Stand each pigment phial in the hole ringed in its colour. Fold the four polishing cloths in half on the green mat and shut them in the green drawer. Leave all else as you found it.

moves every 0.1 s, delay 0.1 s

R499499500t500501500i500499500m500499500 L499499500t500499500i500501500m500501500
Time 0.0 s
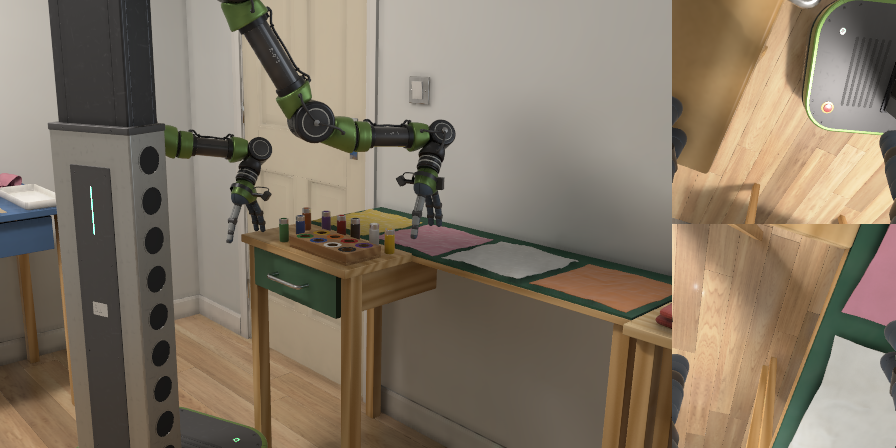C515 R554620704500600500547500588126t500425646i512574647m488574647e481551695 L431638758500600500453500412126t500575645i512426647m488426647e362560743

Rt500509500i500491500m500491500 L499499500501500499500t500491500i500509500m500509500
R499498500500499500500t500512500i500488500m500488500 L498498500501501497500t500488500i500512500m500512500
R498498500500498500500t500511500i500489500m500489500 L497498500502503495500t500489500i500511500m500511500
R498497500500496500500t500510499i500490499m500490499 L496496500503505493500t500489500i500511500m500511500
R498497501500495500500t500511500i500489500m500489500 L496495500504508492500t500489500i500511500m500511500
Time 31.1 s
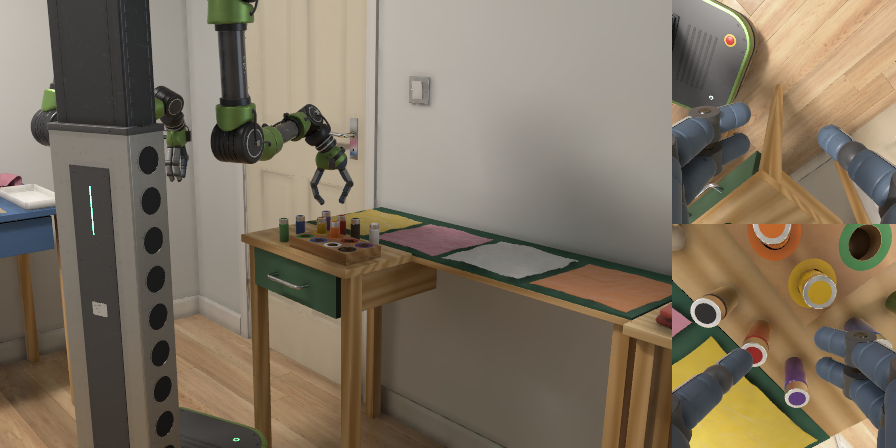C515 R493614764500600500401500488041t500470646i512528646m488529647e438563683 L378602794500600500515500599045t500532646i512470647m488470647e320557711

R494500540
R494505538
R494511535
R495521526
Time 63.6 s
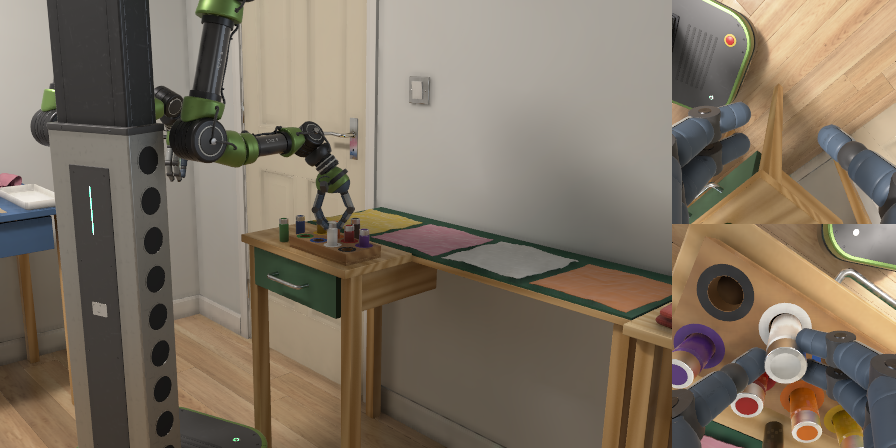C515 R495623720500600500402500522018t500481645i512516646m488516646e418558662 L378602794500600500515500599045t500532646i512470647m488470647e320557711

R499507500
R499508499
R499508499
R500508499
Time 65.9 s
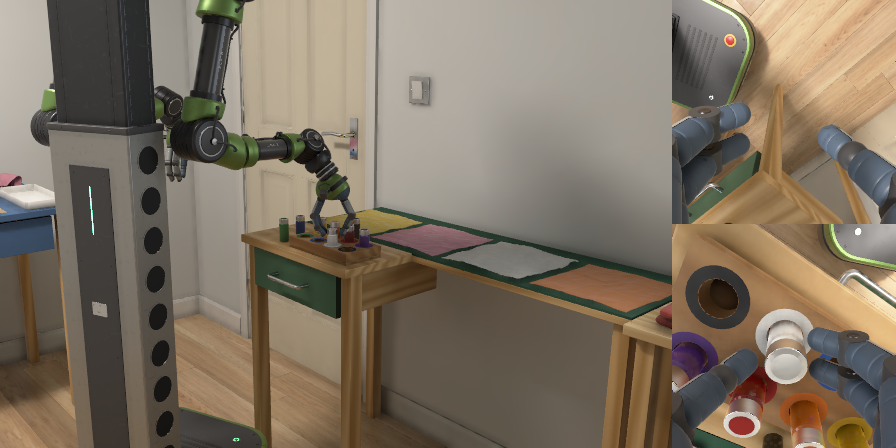C515 R495627720500600500402500522036t500472645i512526646m488526646e419559662 L378602794500600500515500599045t500532646i512470647m488470647e320557711

hold
hold
R500497499
R501493499
R500486499
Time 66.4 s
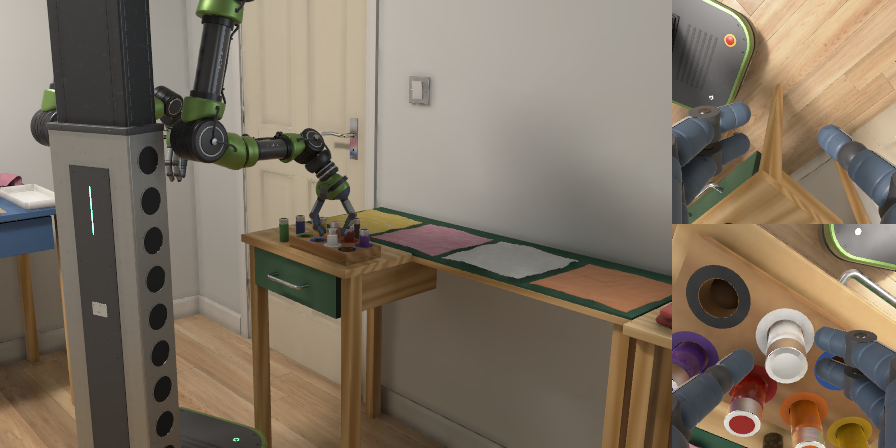C515 R495627720500600500402500522040t500471645i512528646m488529646e419559662 L378602794500600500515500599045t500532646i512470647m488470647e320557711

R500479500
R501472503
R503468508
R508472517
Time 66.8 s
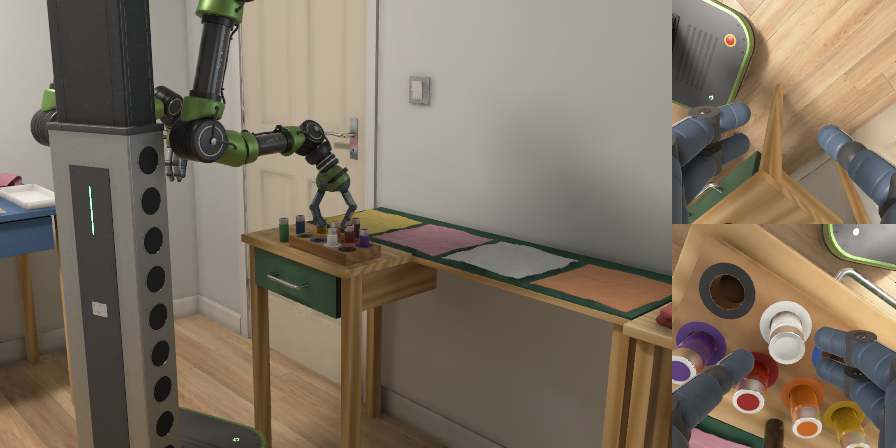C515 R495620721500600500402500522040t500471645i512528646m488529646e418558662 L378602794500600500515500599045t500532646i512470647m488470647e320557711

R512480526500499500500
R515489534500498501500
R516495537500497501500
R517498539500497500500
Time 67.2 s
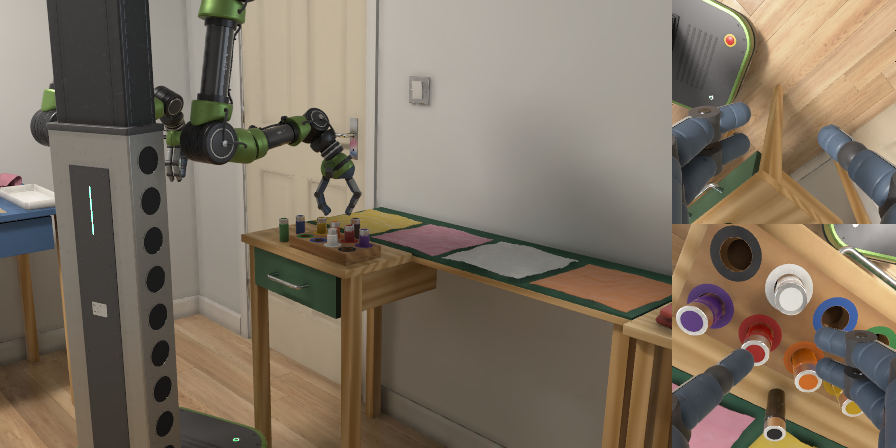C515 R499614729500600500402500521040t500471645i512528646m488529646e424560666 L378602794500600500515500599045t500532646i512470647m488470647e320557711

R516499539500496500500
R517499539500496500500
R516499539500496500500
R517499539500496500500
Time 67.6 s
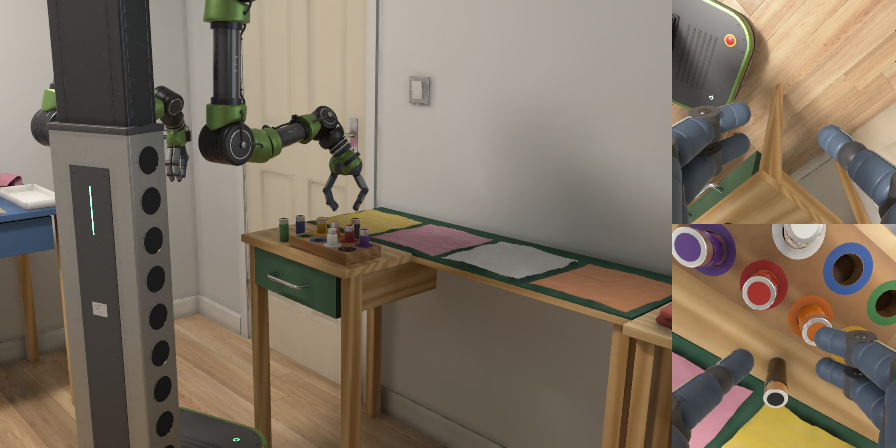C515 R504614741500600500401500517040t500471645i512528646m488529646e432562676 L378602794500600500515500599045t500532646i512470647m488470647e320557711

R516500538
R516505537501497500500
R514511533501497500500
R511521525
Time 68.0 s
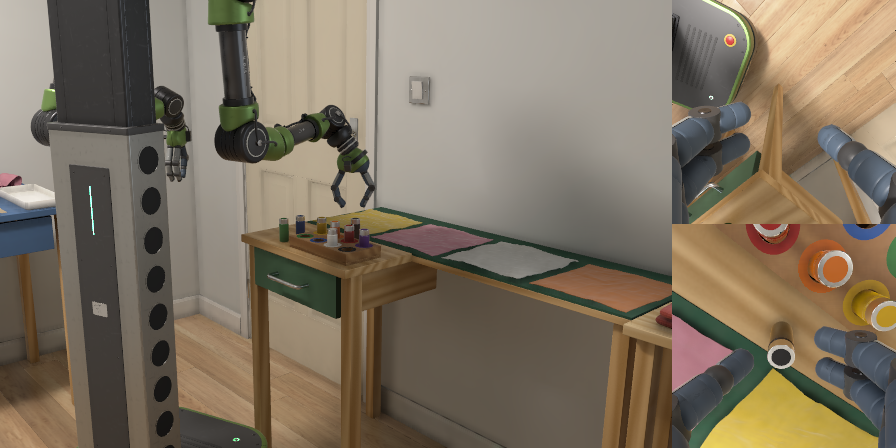C515 R509615754499600500401499513040t500471645i512528646m488529646e440563686 L378602794500600500515500599045t500532646i512470647m488470647e320557711

R507528515
R503531507
R500529502
R499523500
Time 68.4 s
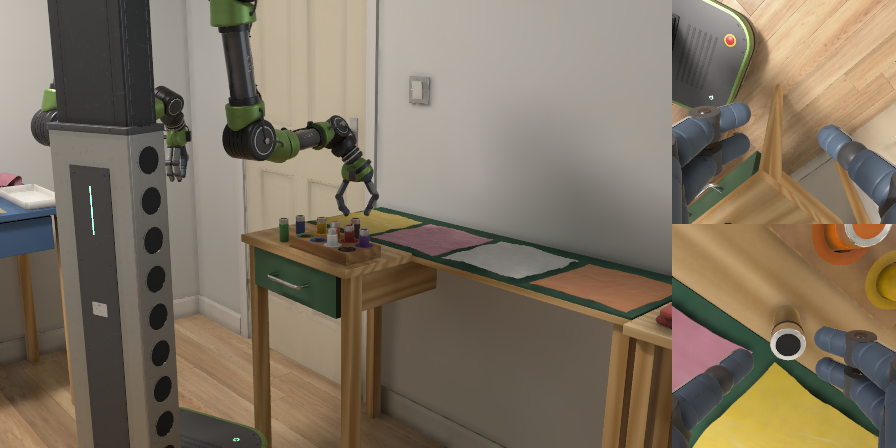C515 R512623759499600500401499512040t500471645i512528646m488529646e444562691 L378602794500600500515500599045t500532646i512470647m488470647e320557711

R499516500
hold
hold
hold
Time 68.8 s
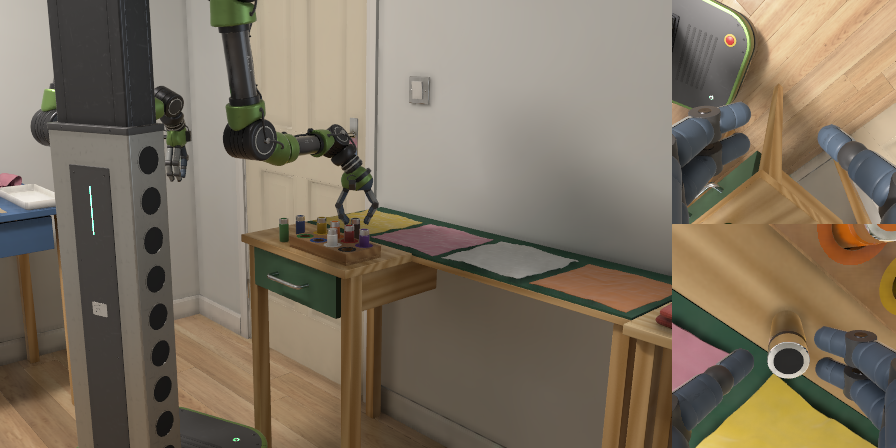C515 R512628759499600500401499512040t500471645i512528646m488529646e444562692 L378602794500600500515500599045t500532646i512470647m488470647e320557711

R500500499
Rt500504500i500496500m500496500
hold
Rt500504500i500496500m500496500
Rt500504500i500496500m500496500
Rt500504500i500496500m500496500
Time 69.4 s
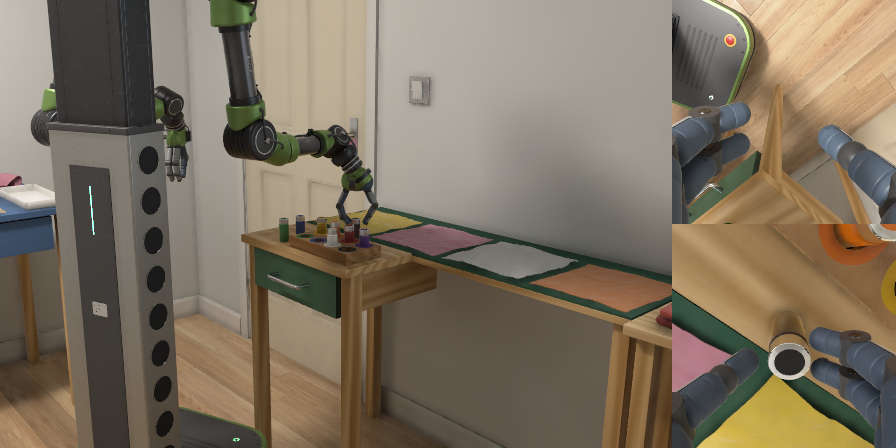C515 R512629759499600500401499512031t500476645i512524646m488524646e444562692 L378602794500600500515500599045t500532646i512470647m488470647e320557711

Rt500504500i500496500m500496500
Rt500504500i500496500m500496500
Rt500504500i500496500m500496500
Rt500504500i500496500m500496500
Rt500504500i500499500m500496500
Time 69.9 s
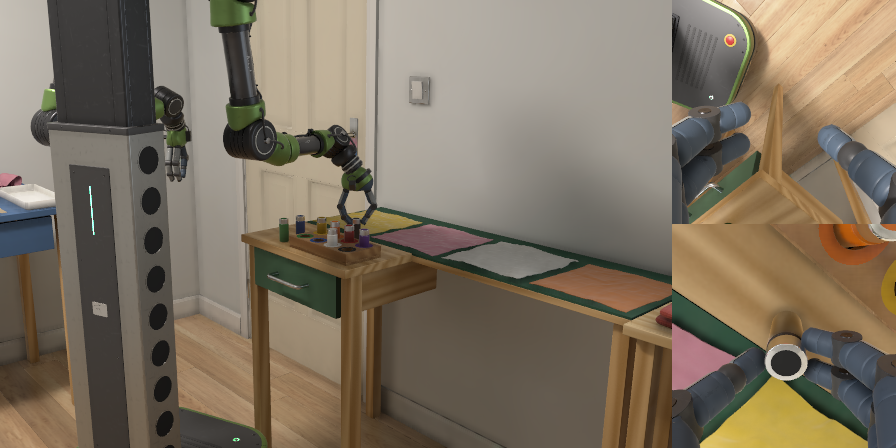C515 R512629759499600500401499512022t500480645i512520646m488519646e444562692 L378602794500600500515500599045t500532646i512470647m488470647e320557711

Rt500499500i500501500m500496500
Rm500499500
Rt500504499i500495499m500498499
Rt500510497i500492498m500496498
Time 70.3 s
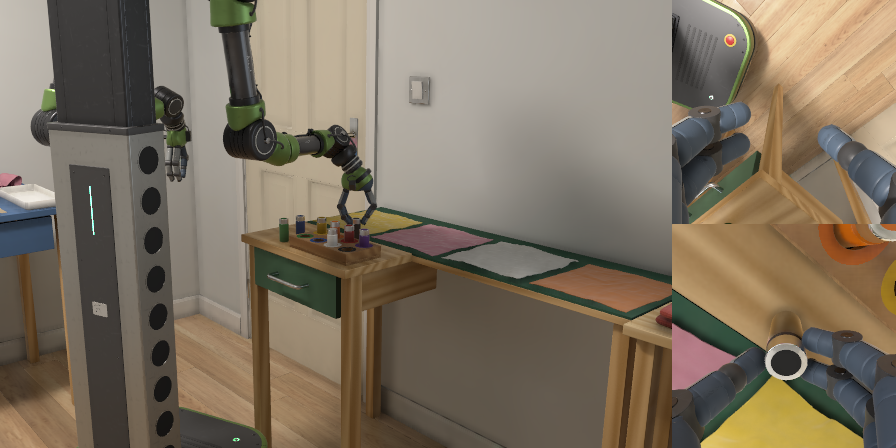C515 R512629759499600500401499512022t500480645i512521647m488517646e444562692 L378602794500600500515500599045t500532646i512470647m488470647e320557711

Rt500507498i500495499m500497499
Rt500506498i500494499m500495499
R499499499t500507498i500493498
Rm500494498
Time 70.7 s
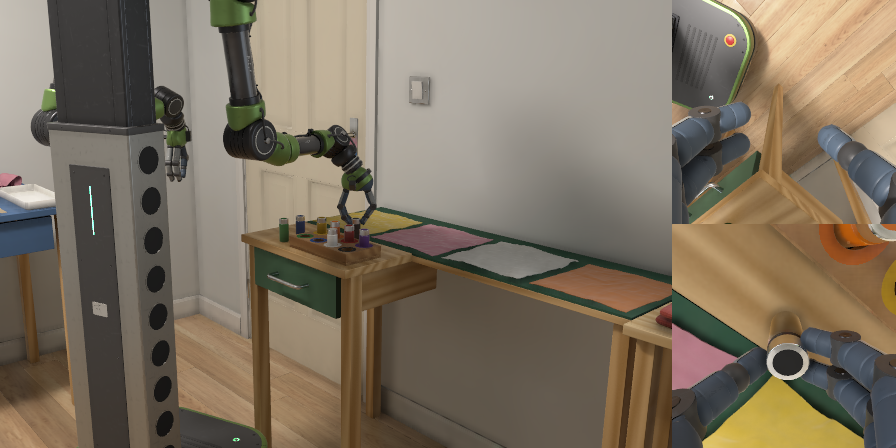C515 R512629759499600500401499512019t500482645i512520647m488517646e444562692 L378602794500600500515500599045t500532646i512470647m488470647e320557711

Rt500508497i500492497m500493498
hold
Rm500494498
R500498500
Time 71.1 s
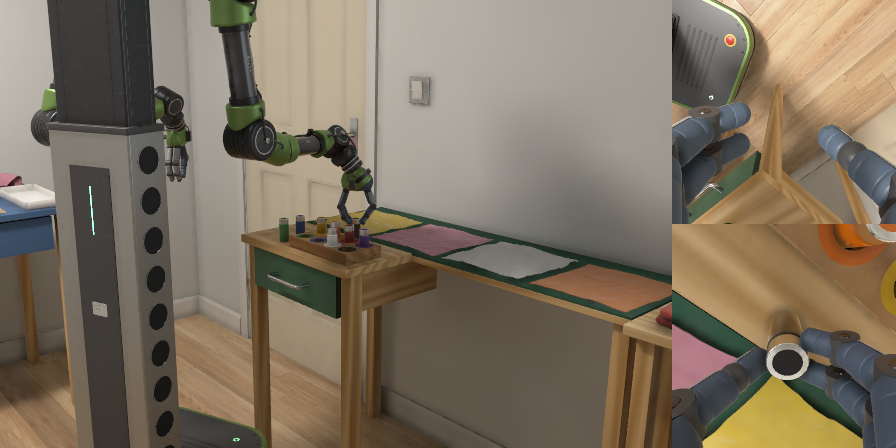C515 R512629759499600500401499512018t500483645i512519646m488516646e444562691 L378602794500600500515500599045t500532646i512470647m488470647e320557711

R500496500
R500491500
R499485499
R499479499
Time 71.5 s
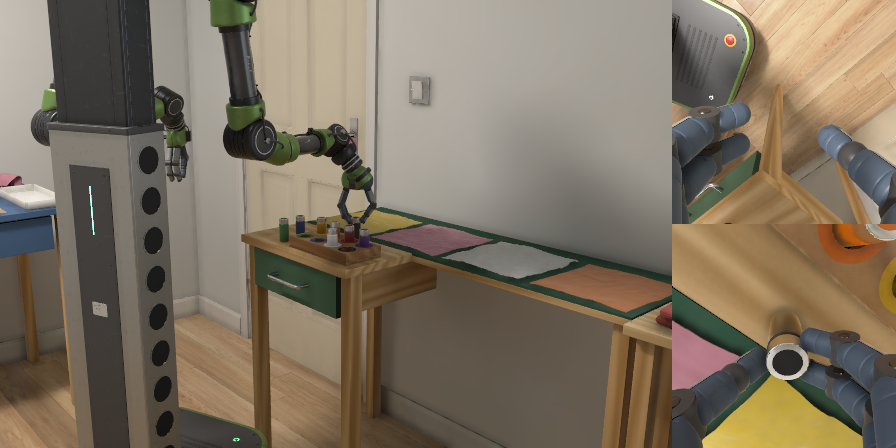C515 R512627759499600500401499512018t500483645i512519646m488516646e444562691 L378602794500600500515500599045t500532646i512470647m488470647e320557711

R499472499
R499466499
R500461499
R499460496t500509497i500491497m500493498
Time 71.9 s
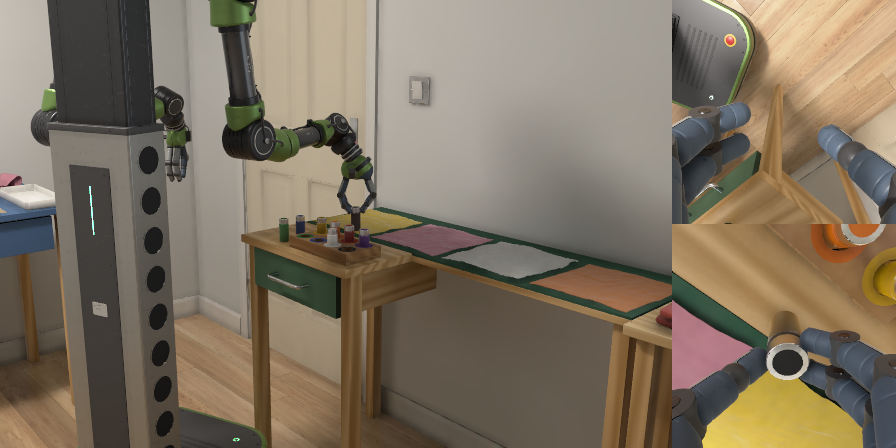C515 R512619759500600501401500512018t500483645i512519646m488516646e444562691 L378602794500600500515500599045t500532646i512470647m488470647e320557711

R498460490t500510496i500490497m500492497
R497466481499499500500t500512496i500489497m500491497
R495475471
R494485463i500489496
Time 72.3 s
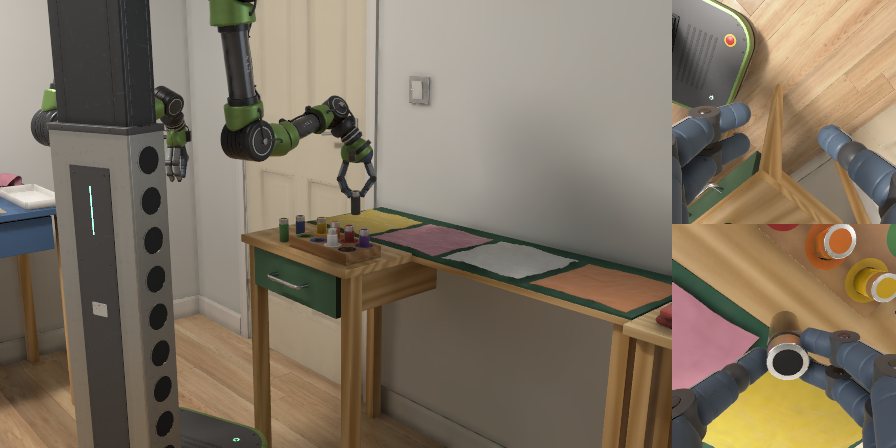C515 R511607756500600500401500511017t500483645i512519647m488516646e443562690 L378602794500600500515500599045t500532646i512470647m488470647e320557711

R494492459t500511496
R493497457
R493499457
R493499457
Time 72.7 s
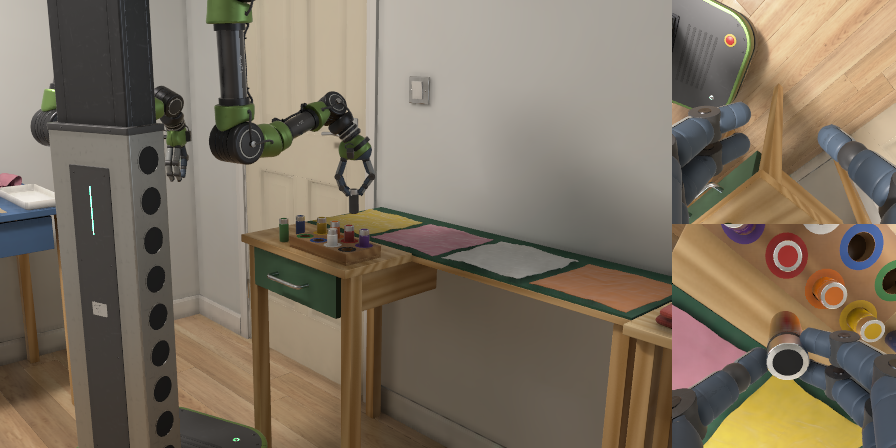C515 R510604743500600500401500511017t500483645i512519646m488516646e437563682 L378602794500600500515500599045t500532646i512470647m488470647e320557711

R493499457
R493499456t500507497i500492497m500495498
R493500456
R493500457
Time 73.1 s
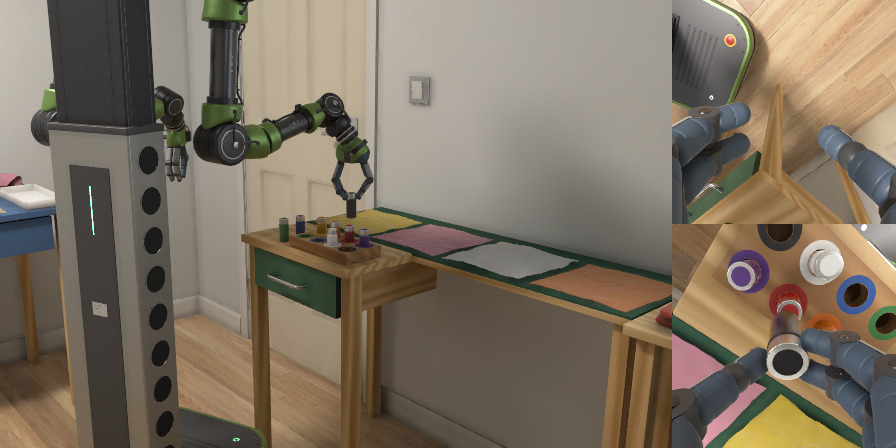C515 R508604730500600500401500511017t500483645i512519646m488516646e429562674 L378602794500600500515500599045t500532646i512470647m488470647e320557711

R493500457t500508498
R493503458
R494510461
R495518468
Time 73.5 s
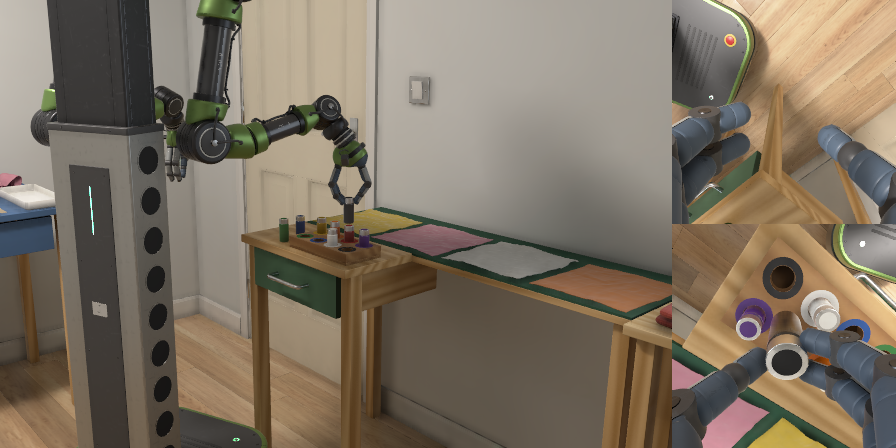C515 R506605717499600500401499511018t500482645i512519646m488516646e420560669 L378602794500600500515500599045t500532646i512470647m488470647e320557711

R496526477
R497528486
R499527493
R499522497
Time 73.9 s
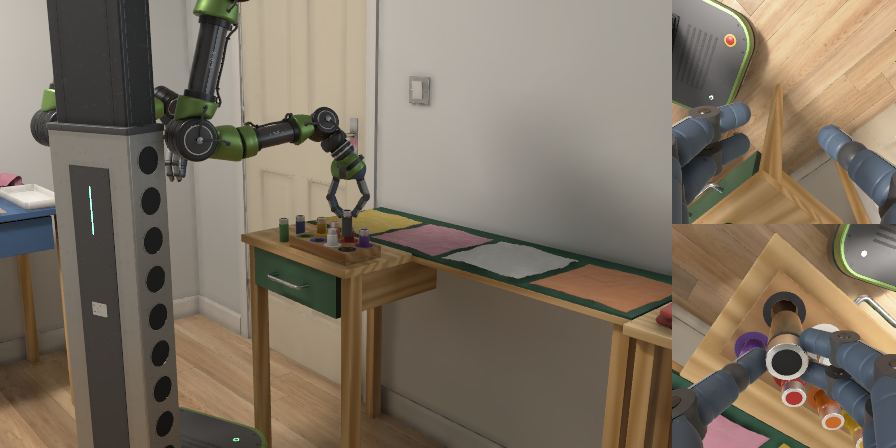C515 R505613709499600500401499511018t500482645i512519646m488516646e413558668 L378602794500600500515500599045t500532646i512470647m488470647e320557711

R500516499500500499500
R500510499
hold
hold
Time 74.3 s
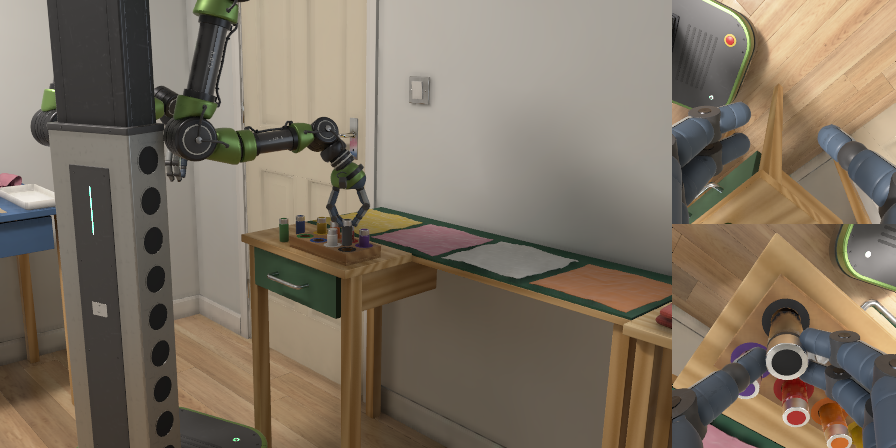C515 R505618709500600500401500511018t500482645i512519646m488516646e413558668 L378602794500600500515500599045t500532646i512470647m488470647e320557711

R499500500
hold
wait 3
R501500500
R501501500
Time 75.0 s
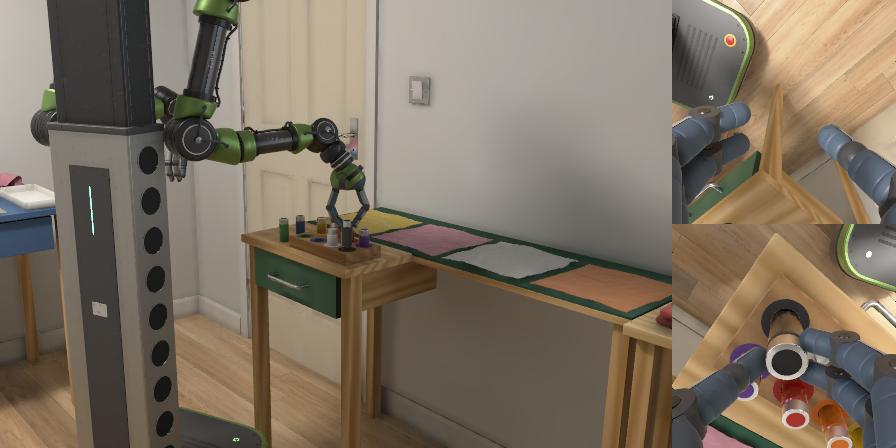C515 R505618709500600500401500511018t500482645i512519646m488516646e413558668 L378602794500600500515500599045t500532646i512470647m488470647e320557711

R501503500
R500504500
R500506500
R500506500
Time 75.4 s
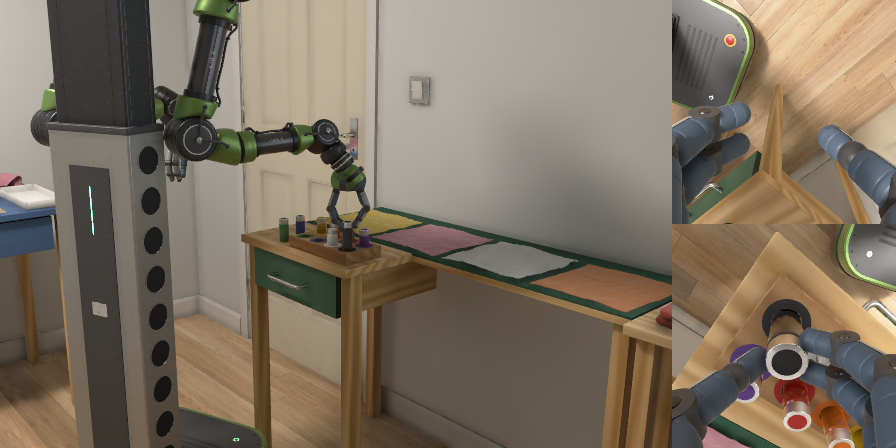C515 R505619709500600500401500511018t500482645i512519646m488516646e413558668 L378602794500600500515500599045t500532646i512470647m488470647e320557711

R500507500
R500507499
R499507499
R499508499
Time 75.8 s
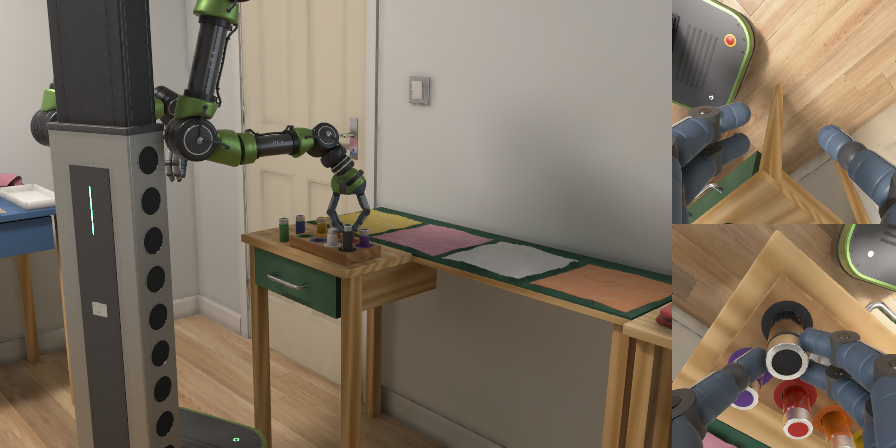C515 R505621709500600500401500511018t500482645i512519646m488516646e413558668 L378602794500600500515500599045t500532646i512470647m488470647e320557711

R499508500
R500508500
R500507500
R500507500
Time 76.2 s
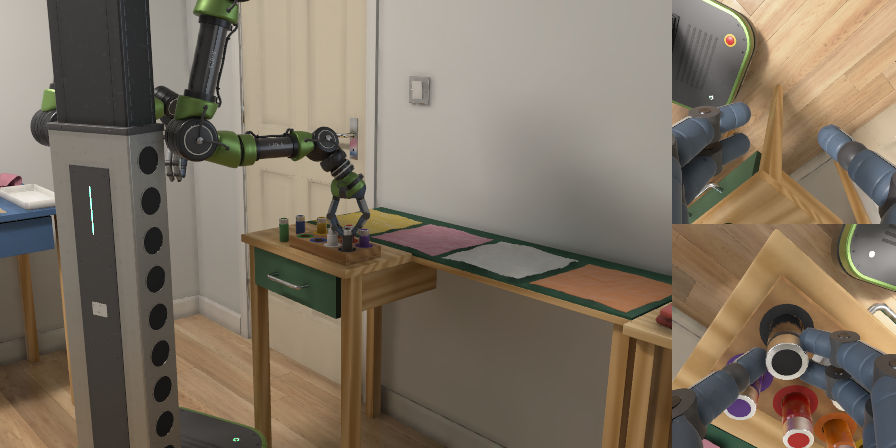C515 R505624709500600500401500511018t500482645i512519646m488516646e413558668 L378602794500600500515500599045t500532646i512470647m488470647e320557711

R500507499
R500507500
R500507500
R499506500
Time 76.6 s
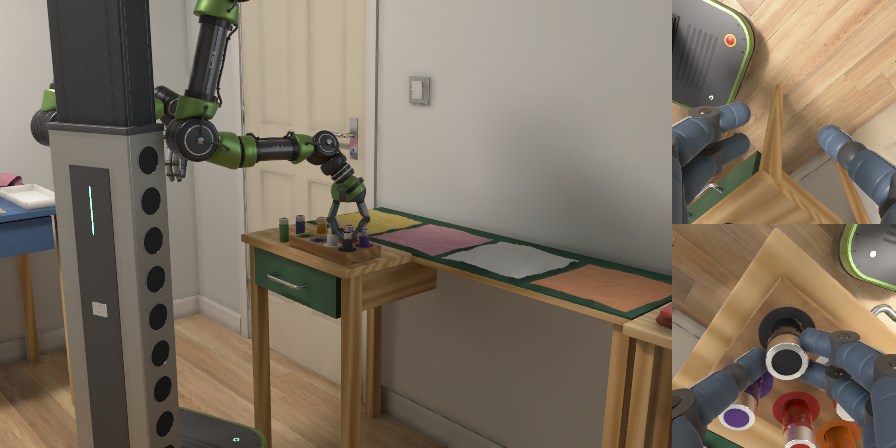C515 R505626709500600500401500511018t500482645i512519646m488516646e414558668 L378602794500600500515500599045t500532646i512470647m488470647e320557711

R499504499
R500499499t500510497i500491498m500495499
R500499499t500511496i500491497
hold
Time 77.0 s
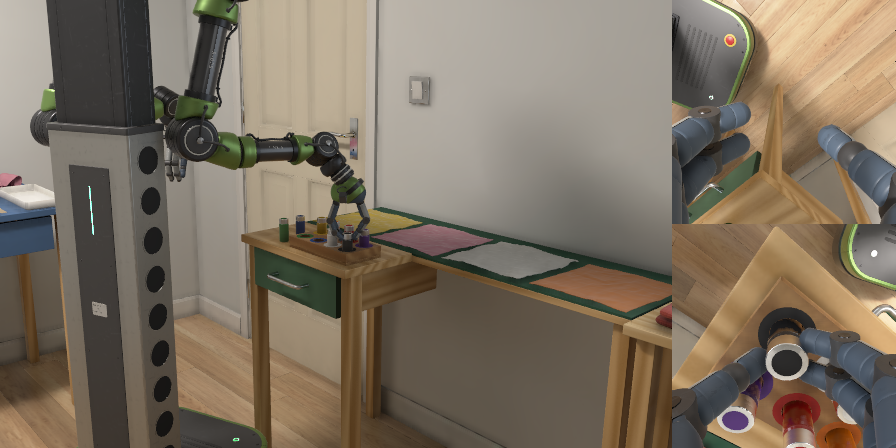C515 R505627709501600500401501511018t500483645i512519646m488516646e414558668 L378602794500600500515500599045t500532646i512470647m488470647e320557711

Rt500510496i500490497m500494498
Rm500493498
hold
Rt500507498i500492498m500495499
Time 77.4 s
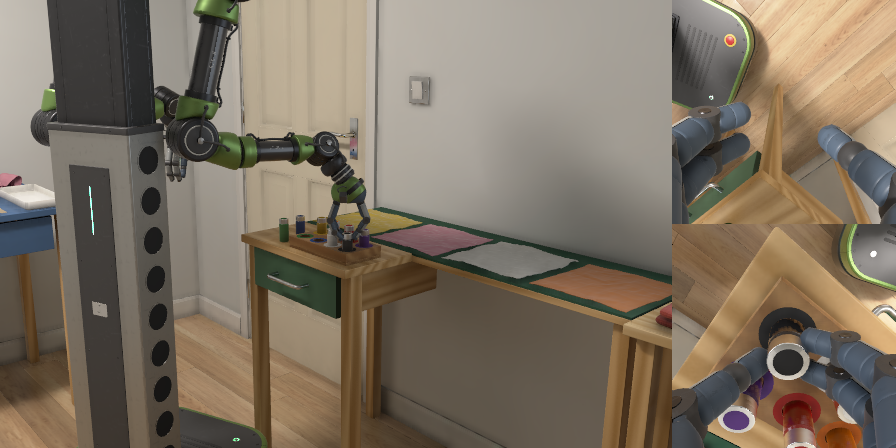C515 R505627709500600500401500511017t500483645i512519646m488516646e414558668 L378602794500600500515500599045t500532646i512470647m488470647e320557711

Rt500502499i500497499m500498499
Rt500499500i500501500m500501500
Rt500498500i500502500m500502500
Rt500497500i500503500m500504500
Rt500496500i500504500m500505500
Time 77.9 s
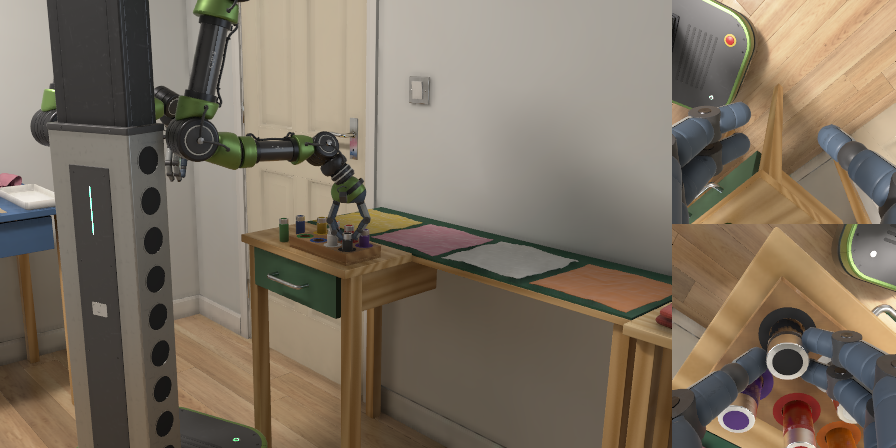C515 R505627709500600500401500511020t500481645i512521647m488517646e414558668 L378602794500600500515500599045t500532646i512470647m488470647e320557711

Rt500493500i500507500m500508500
R499500500t500494500i500504500
Ri500502500
Rt500498500
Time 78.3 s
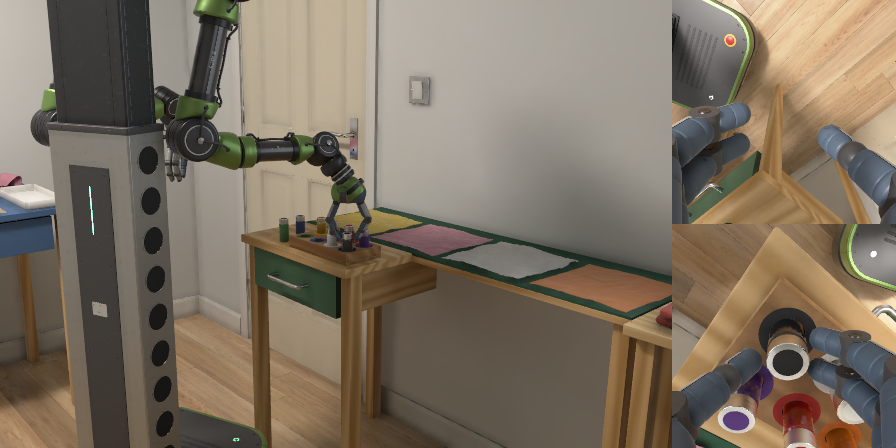C515 R505627709500600500401500511033t500475645i512526647m488524646e414558668 L378602794500600500515500599045t500532646i512470647m488470647e320557711

hold
hold
R500497499
R500494499500500501500
R500489499
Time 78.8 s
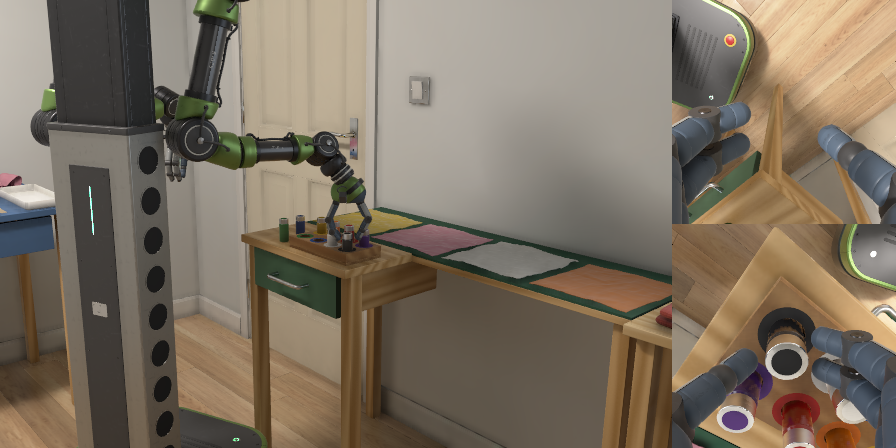C515 R505627709500600500401500511036t500473645i512526647m488526646e414558668 L378602794500600500515500599045t500532646i512470647m488470647e320557711

R500483500
R500476501
R498472503
R493472511500501500500
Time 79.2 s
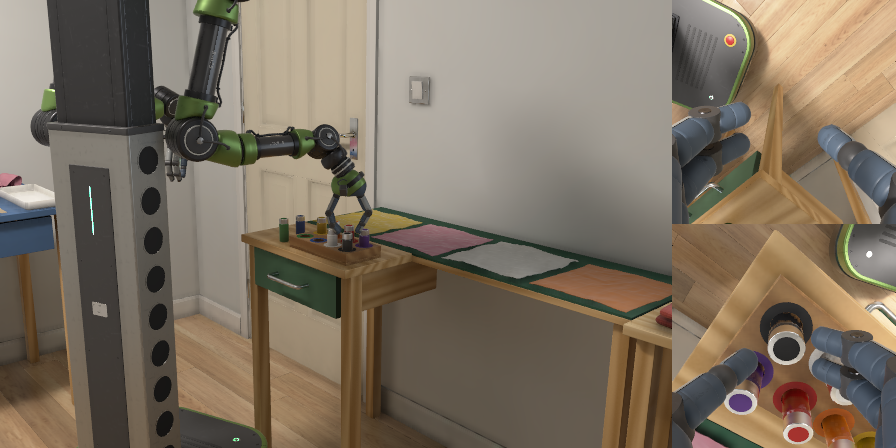C515 R505621709500600500401500511036t500473645i512526647m488526646e413558668 L378602794500600500515500599045t500532646i512470647m488470647e320557711

R488476520500503500500t500497500i500502500m500502500
R483484529500505500500
R480491534500506500500m500502500
R479496537500507500500
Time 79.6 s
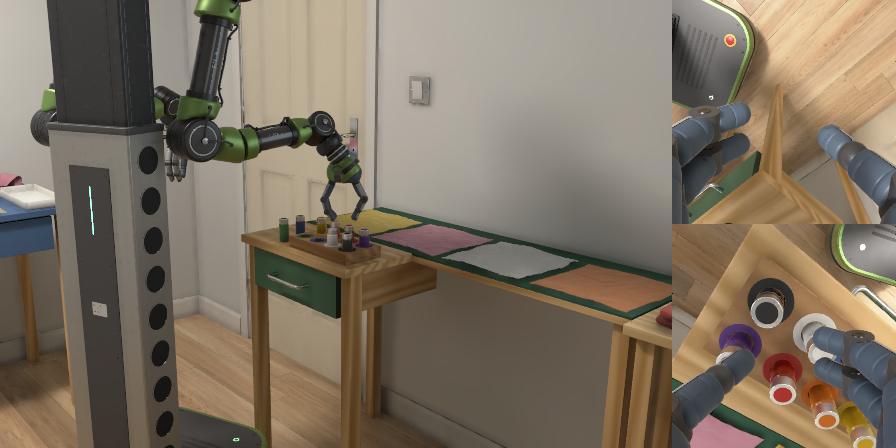C515 R501614716500600500401500514039t500471645i512528647m488528646e415558666 L378602794500600500515500599045t500532646i512470647m488470647e320557711

R478499538501507500500
R478500538501508500500
R477500538501507500500
R477499538500506500500
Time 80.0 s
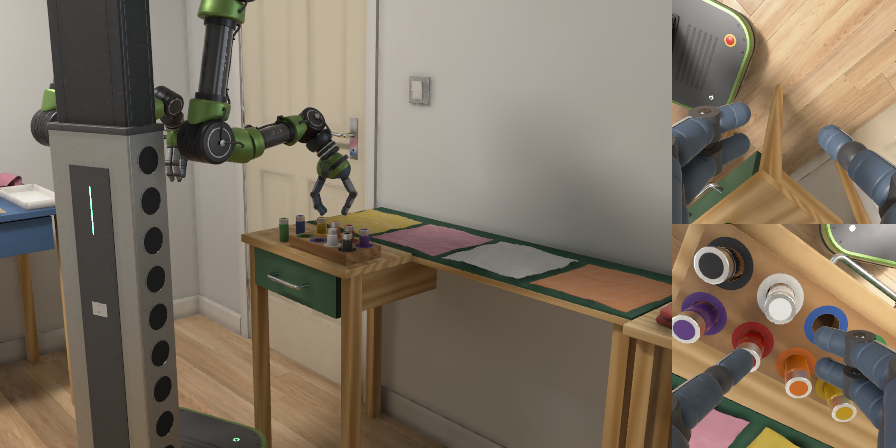C515 R494614728500600500402500522040t500471645i512528647m488528646e422560664 L378602794500600500515500599045t500532646i512470647m488470647e320557711

R477499538500505501500
R477500538
R477500538
R477500538
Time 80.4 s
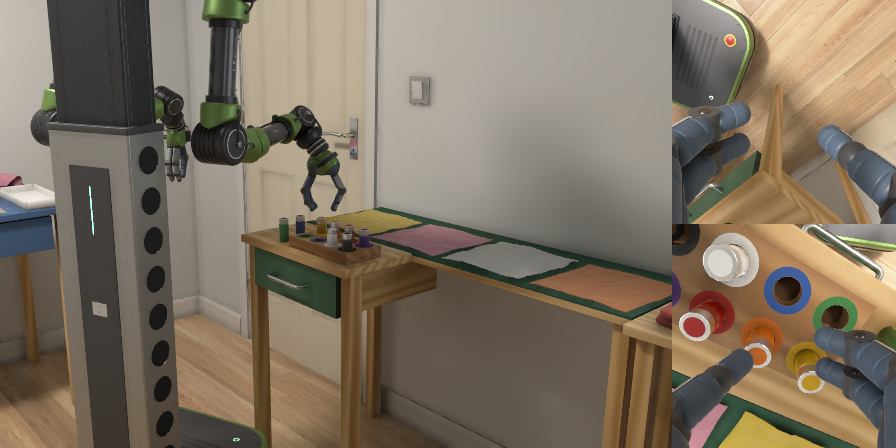C515 R487614740500600500404500527040t500471645i512528647m488528646e429561668 L378602794500600500515500599045t500532646i512470647m488470647e320557711

R478499538
R478499538
R477499537
R477500537
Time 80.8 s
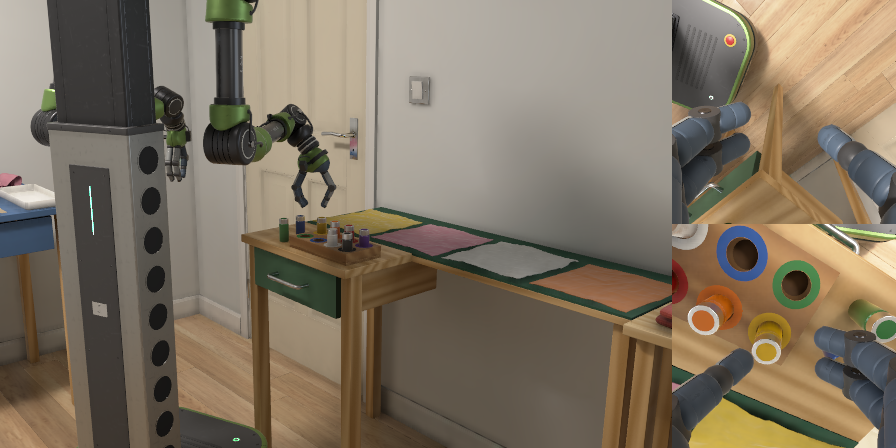C515 R480614752500600500404500527040t500471645i512528647m488528646e435562674 L378602794500600500515500599045t500532646i512470647m488470647e320557711

R478502537
R480509533
R483518528
R488526518
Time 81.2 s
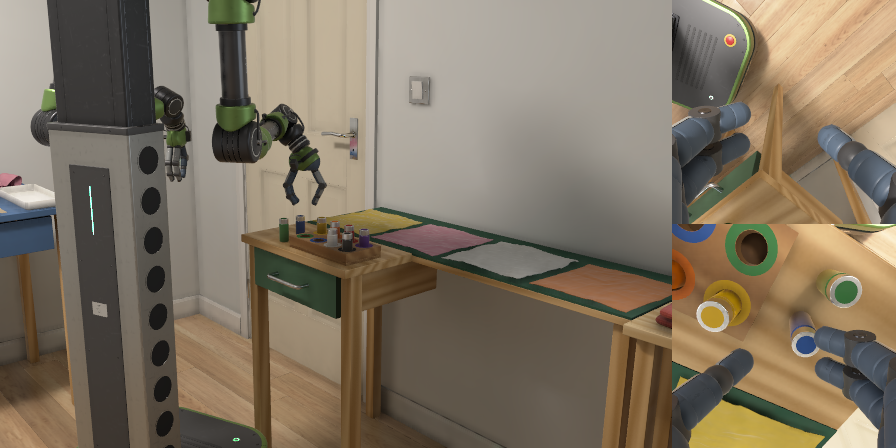C515 R474615763500600500404500527040t500471645i512528647m488528646e438563683 L378602794500600500515500599045t500532646i512470647m488470647e320557711

R494530510
R497529503
R499525500
R499518499
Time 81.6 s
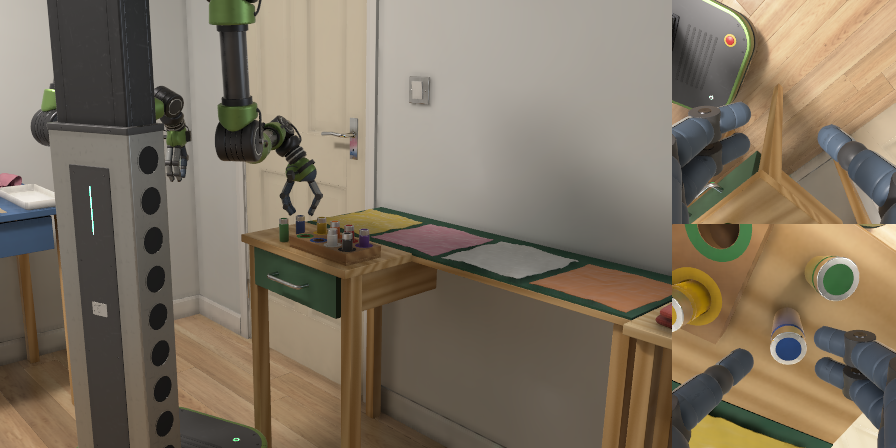C515 R472624767499600500404500527040t500471645i512528647m488528646e439562687 L378602794500600500515500599045t500532646i512470647m488470647e320557711

R500512499
hold
R500503499
hold
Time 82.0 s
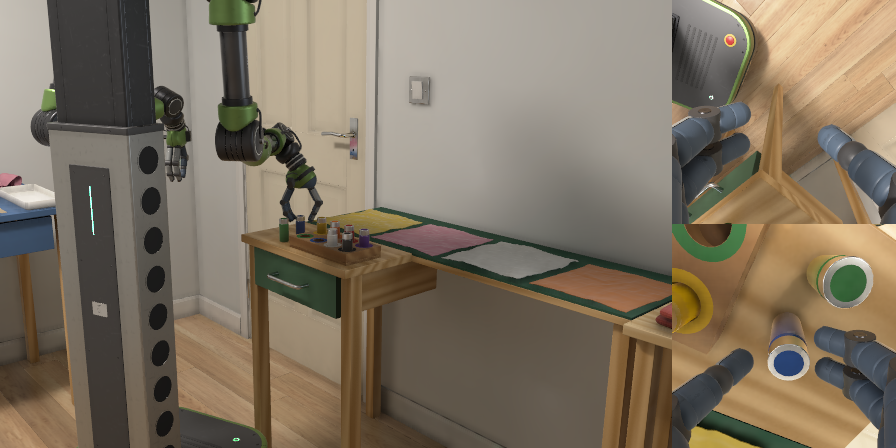C515 R472628767499600500404499527040t500471645i512528647m488528646e439562688 L378602794500600500515500599045t500532646i512470647m488470647e320557711

hold
Rt500504500i500496500m500496500
Rt500505500i500495500m500495500
Ri500495500
Rt500505500i500495500m500495500
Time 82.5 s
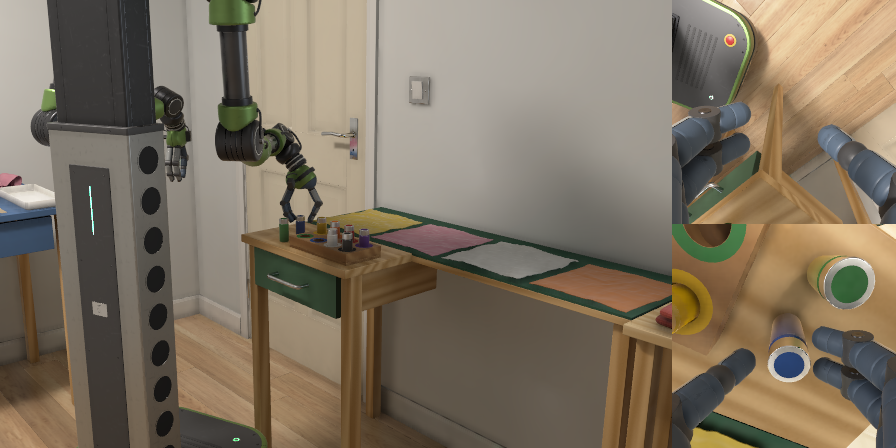C515 R472629767499600500404499527035t500473645i512526647m488526646e439562688 L378602794500600500515500599045t500532646i512470647m488470647e320557711

Rt500504500i500495500m500495500
Rt500504500i500495500
Rt500504500i500495500m500495500
Rt500504500i500495500m500495500
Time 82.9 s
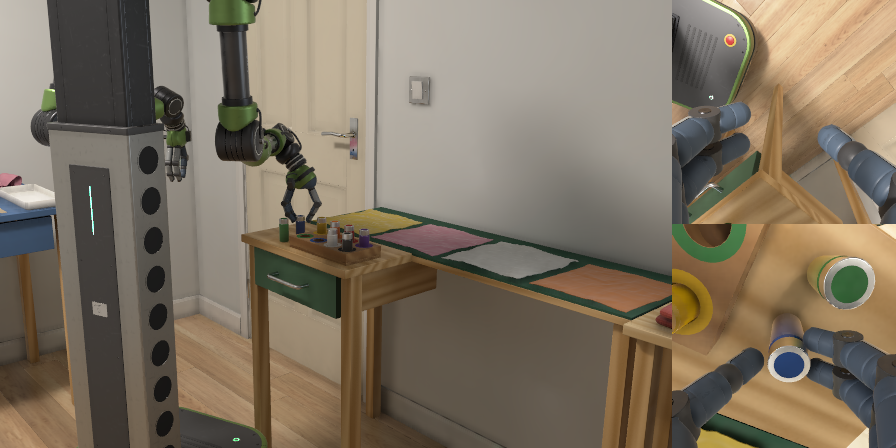C515 R472629767499600500404499527025t500478645i512520647m488520646e439562688 L378602794500600500515500599045t500532646i512470647m488470647e320557711

Rt500504500i500495500
Rt500501500i500499500m500499500
Rt500505498i500496498m500497498
Rt500510496i500492497m500493497
Rt500513495i500490496m500490497
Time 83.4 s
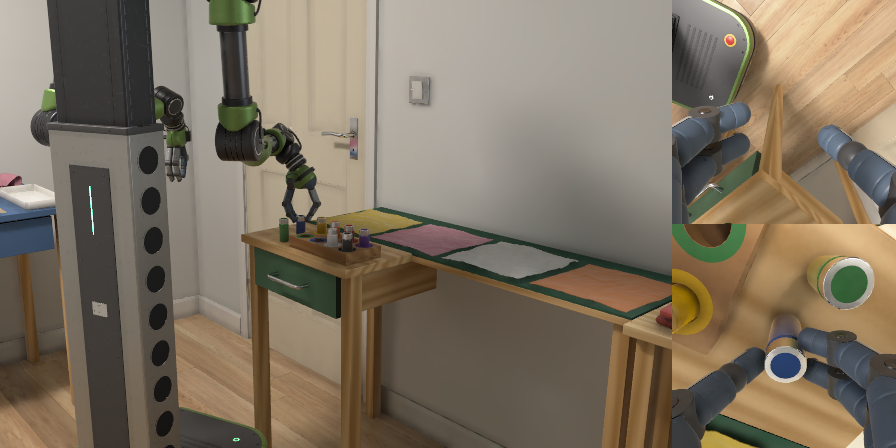C515 R472629767499600500404499527020t500480646i512518647m488518647e439562688 L378602794500600500515500599045t500532646i512470647m488470647e320557711

Rm500491497
Ri500489496m500490497
hold
hold
R499497499m500491497
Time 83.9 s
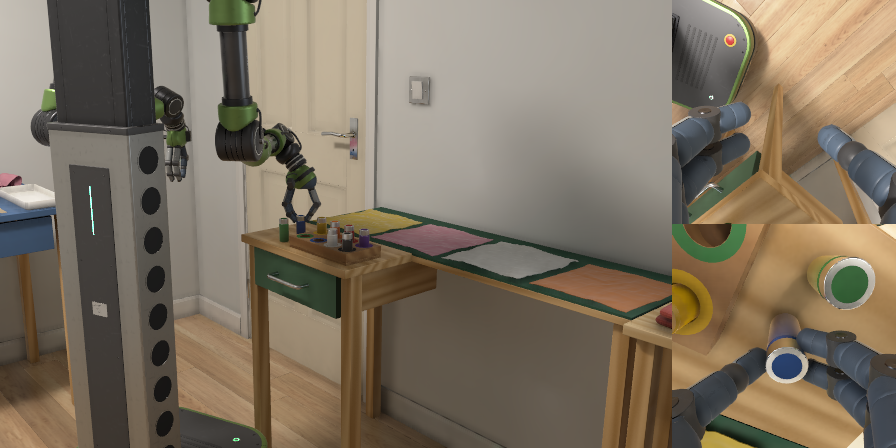C515 R472629767499600500404499527018t500482645i512517646m488517646e439562688 L378602794500600500515500599045t500532646i512470647m488470647e320557711

R499493499
R499487499
R500480499
R500473499
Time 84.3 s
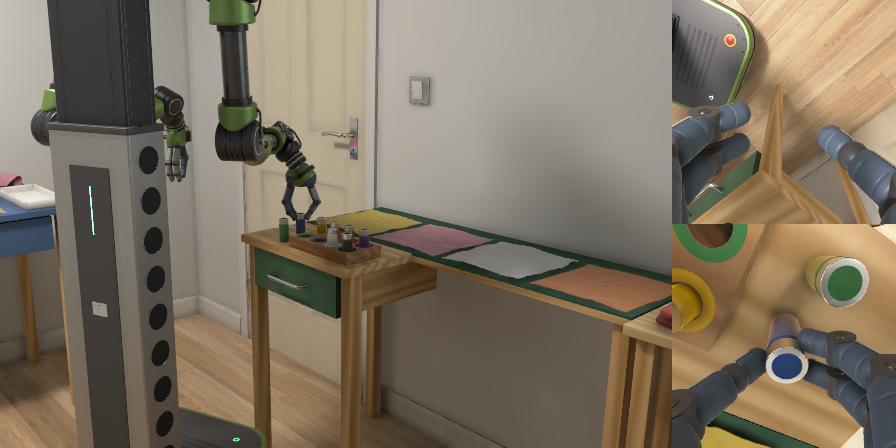C515 R471626767499600500404499527018t500482645i512517646m488517646e439562687 L378602794500600500515500599045t500532646i512470647m488470647e320557711

R500467500
R500462499
R500460498
R502461492
